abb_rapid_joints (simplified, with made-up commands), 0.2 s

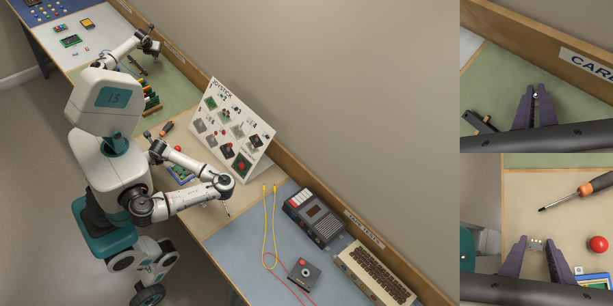R joints 83 12 -89 132 -111 72 38, 238 99 20, 5 46 -89, 99 -11 0, 38. L joints 81 65 -72 46 -113 65 27, 568 732 45, 38 37 -85, 70 -72 0, 8. Torso joints 290. Base. Camera -99 -915 1483, 36 48 -80, 83 -55 5
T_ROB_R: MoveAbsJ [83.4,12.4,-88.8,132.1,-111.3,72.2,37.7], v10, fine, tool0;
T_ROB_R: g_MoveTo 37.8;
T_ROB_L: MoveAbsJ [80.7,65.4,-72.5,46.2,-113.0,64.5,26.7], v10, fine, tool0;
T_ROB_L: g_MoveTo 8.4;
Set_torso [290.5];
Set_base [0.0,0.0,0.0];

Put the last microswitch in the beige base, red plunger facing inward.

T_ROB_R: MoveAbsJ [83.3,12.2,-89.0,132.0,-111.6,72.2,37.8], v10, fine, tool0;
T_ROB_L: MoveAbsJ [80.5,65.4,-72.5,45.9,-112.8,64.4,26.6], v10, fine, tool0;
T_ROB_L: g_MoveTo 0.0;
Set_base [0.0,-0.1,0.0];
